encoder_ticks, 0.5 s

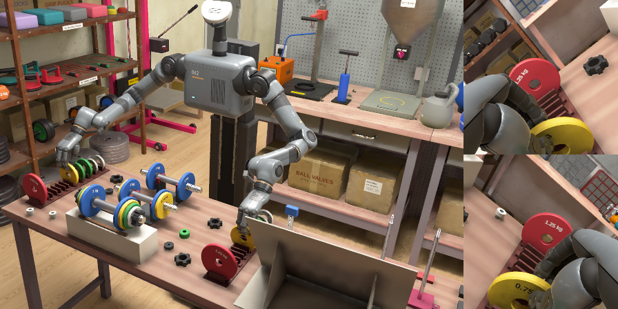R joints 0 52 -12 107 31 -46 26, 585 -385 93, 19 0 -98, 98 3 19, 6, tips 16 36 122, 25 58 124, 6 58 124, -13 40 62. L joints -5 46 -1 106 34 -48 16, 567 434 91, 20 0 -98, -98 -2 -20, 6, tips 16 -35 123, 24 -58 125, 6 -58 124, -13 -40 62. Torso joints 675. Base. Camera 1702 997 972, -79 -44 -43, -50 86 5
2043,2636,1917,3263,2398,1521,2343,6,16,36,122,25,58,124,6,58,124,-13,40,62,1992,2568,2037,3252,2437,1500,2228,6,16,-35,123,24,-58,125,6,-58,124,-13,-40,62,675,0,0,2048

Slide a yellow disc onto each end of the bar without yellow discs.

2048,2667,1939,3312,2435,1481,2345,0,21,70,105,23,39,116,6,43,115,-13,41,58,1995,2601,2059,3299,2478,1457,2227,0,22,-70,105,23,-40,117,6,-41,115,-13,-41,59,676,0,0,2048
